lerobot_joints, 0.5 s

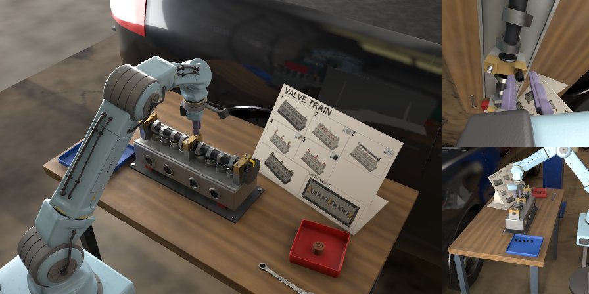R joints 15 36 26 87 -38 72 -120, 618 15 195, 0 -1 -100, 90 43 0, 21. Torso joints 493. Base. Camera -224 -666 1030, 63 44 -64, 57 -82 0
{"j1.pos": 15.0, "j2.pos": 36.3, "j3.pos": 26.4, "j4.pos": 86.6, "j5.pos": -37.9, "j6.pos": 72.0, "j7.pos": -119.8, "grip.pos": 29, "t1.pos": 493.1, "forward.pos": 0.0, "left.pos": 0.0, "turn_left.pos": 0.0}

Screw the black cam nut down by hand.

{"j1.pos": 15.1, "j2.pos": 36.3, "j3.pos": 26.4, "j4.pos": 86.6, "j5.pos": -37.8, "j6.pos": 72.0, "j7.pos": -119.9, "grip.pos": 0, "t1.pos": 493.1, "forward.pos": 0.0, "left.pos": -0.1, "turn_left.pos": 0.0}
